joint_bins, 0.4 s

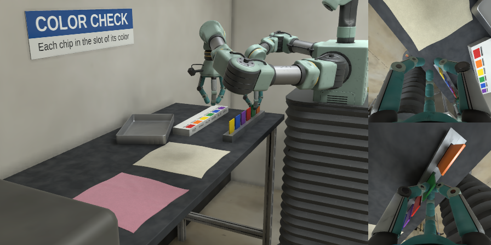R joints 98 28 -99 120 -117 99 60, 404 -89 72, 0 -1 -100, -100 0 0, 0, tips 0 -8 146, 5 5 146, -5 6 145. L joints 95 61 -71 113 -135 143 -3, 420 334 192, 0 0 -100, 100 0 0, 24, tips 0 20 147, 17 -10 146, -17 -10 146. Torso joints 335. Base. Camera -153 1600 522, 46 -84 -28, -88 -47 -2

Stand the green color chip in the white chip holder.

145 124 136 112 145 139 110 78 128 128 128 128 128 128 128 128 128 128 128 128 128 128 128 128 43 128 128 128 128 128 128 128 128 128 128 128 128 128
